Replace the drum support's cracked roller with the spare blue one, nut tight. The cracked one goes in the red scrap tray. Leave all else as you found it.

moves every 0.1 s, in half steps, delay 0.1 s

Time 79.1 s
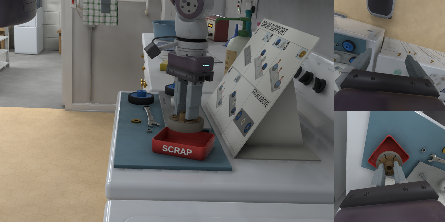C516 R515576486500600500441500581026e463476507 L453536638500600500486500599094e411422634

R497502500499500499500
hold
hold
hold
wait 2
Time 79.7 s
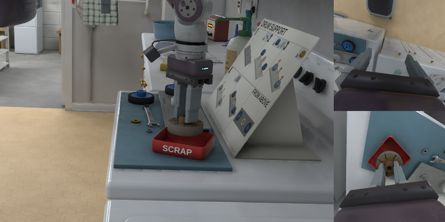C516 R515577486500600500441500581026e463477507 L453536639500600500486500599094e411422634

R499496504
hold
hold
hold
R497512500
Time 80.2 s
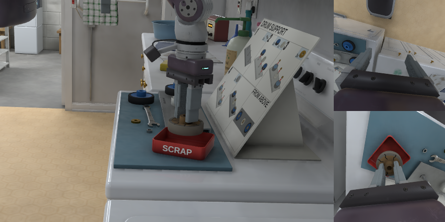C516 R515577486500600500441500581026e463477507 L453536639500600500486500599094e411422634

R497528500
R497536500
R497530500
R497524500
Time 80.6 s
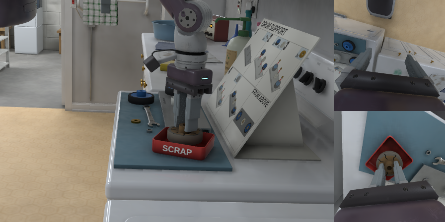C516 R515583486500600500441500581026e464481506 L453536639500600500486500599094e411422634

R499514501
R497508503
R497504503
hold
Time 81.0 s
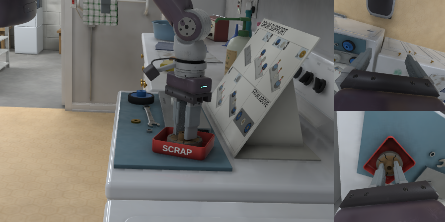C516 R515586486500600500441500581026e465484506 L453536639500600500486500599094e411422634

R499498501
hold
hold
R499498501500500500518
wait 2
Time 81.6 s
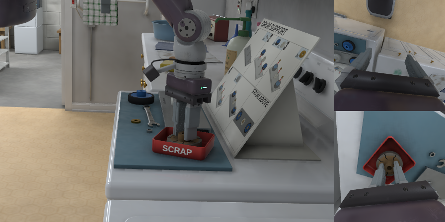C516 R515587486500600500441500581038e465485506 L453536639500600500486500599094e411422634

hold
R496488501
R497470503
R494456514
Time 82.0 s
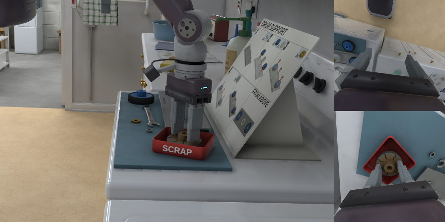C516 R515586486500600500441500581044e465485506 L453536639500600500486500599094e411422634

R487452538
R478458566
R472464589
R466472606
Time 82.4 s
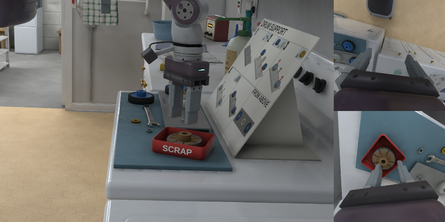C516 R513578493500600500441500581044e464474510 L453536638500600500486500599094e411422634

R466480611
R464486613
R464490613
R464494613
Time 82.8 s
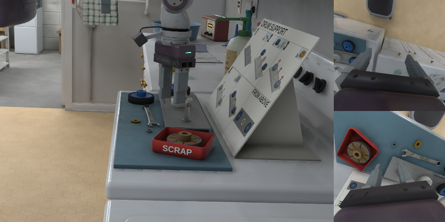C516 R507573515501600499441501581044e462462523 L453536639500600500486500599094e411423634

R466498614
R464502613
R464504613
R466506611
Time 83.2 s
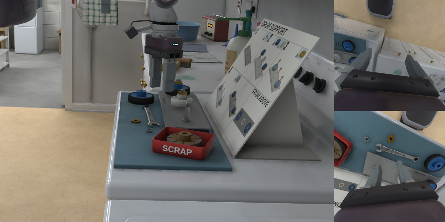C516 R500573538500600499441501581044e460458537 L453536639500600500486500599094e411423634

R464512613
R466516611
R466520608
R469524597
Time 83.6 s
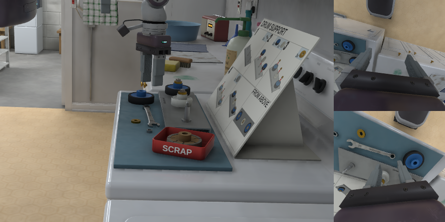C516 R493575561500600499441501581044e458458552 L453536639500600500486500599094e411422634

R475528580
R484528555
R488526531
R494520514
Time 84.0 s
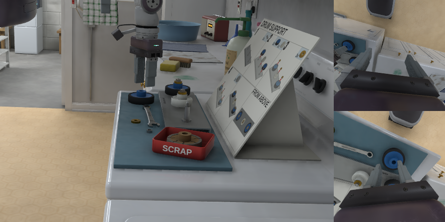C516 R488581577500600499441501581044e457463564 L453536639500600500486500599094e411422634

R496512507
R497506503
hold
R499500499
